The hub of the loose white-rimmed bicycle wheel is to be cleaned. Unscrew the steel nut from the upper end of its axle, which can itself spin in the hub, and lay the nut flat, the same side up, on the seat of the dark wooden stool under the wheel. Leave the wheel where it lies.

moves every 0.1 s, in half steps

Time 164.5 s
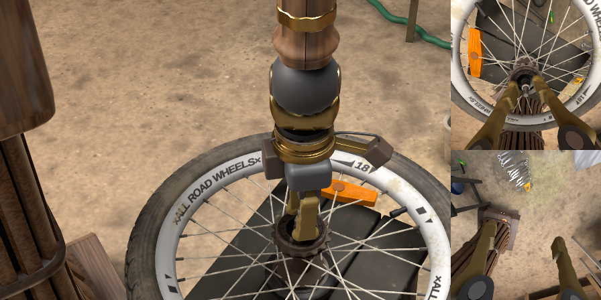C544 R397629290500600500413500451100e369518340 L513675398500600500513500401026e504544402

hold
L496500503500498500474
hold
hold
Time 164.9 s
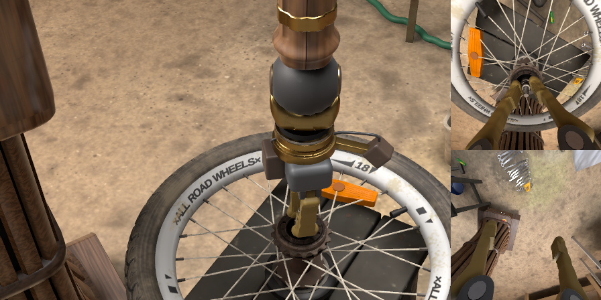C544 R398629290500600500413500451100e369518340 L513675398500600500514500401015e505544403

hold
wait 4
L494500503
hold
hold
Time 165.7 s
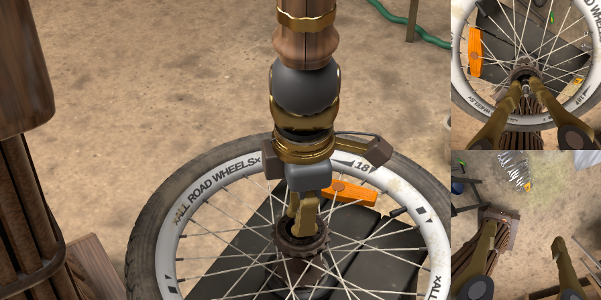C544 R398629290500600500413500451100e369518340 L513675398500600500514500401014e504544402

hold
L493500505500454500500
L494500503500408500500
L496500503500372500500
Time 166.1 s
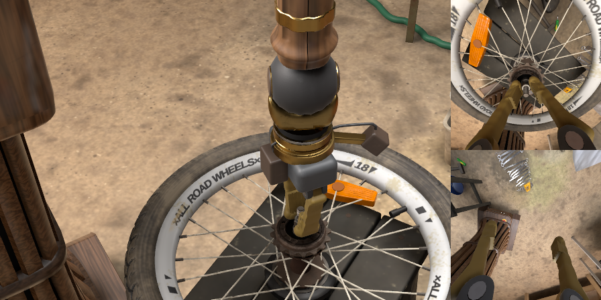C544 R397629290500600500413500451100e369518340 L513675398500600500545500411014e504544402

L496500503500364500500
L496500503500362500500
L496500503500362500500
L498500502500362500500
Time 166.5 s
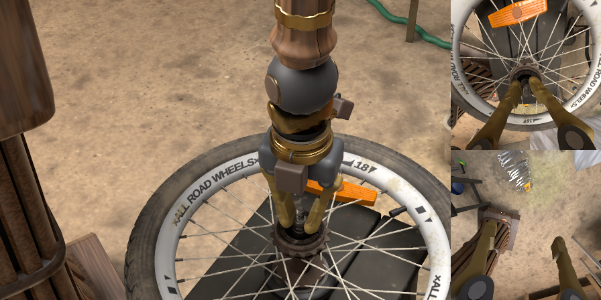C544 R397629290500600500413500451100e369518340 L512675398500600500596500473014e505544403

L498500502500362500500
L498500502500362500500
L498500504498362500500
L500500504498362500500
